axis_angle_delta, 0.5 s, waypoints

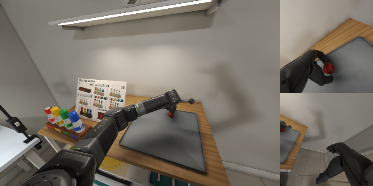R 448 -158 408, 0 0 -100, 100 0 0, 96, tips 15 -12 123, 21 106 124, 4 106 125, -13 107 122, -28 104 102. L 668 262 25, 0 0 -100, -89 -45 0, 52, tips 15 -13 124, 24 -80 125, 6 -80 125, -10 -40 66, -22 -39 60. Base. Camera 124 59 513, 65 58 -49, 63 -77 -7

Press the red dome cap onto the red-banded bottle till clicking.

right position: 0.0 0.0 0.0; rotation: -0.57 -0.82 -0.07 0.1; thumb: 0.0 0.0 0.0
left position: 0.0 0.0 0.0; gripper: 2.0; thumb: 0.2 -2.4 -0.4; index: -0.1 1.5 -0.1; middle: 0.0 1.5 -0.3; ring: 0.0 0.0 -0.2; little: 0.1 0.0 -0.2
base: 0.0 0.0 0.0
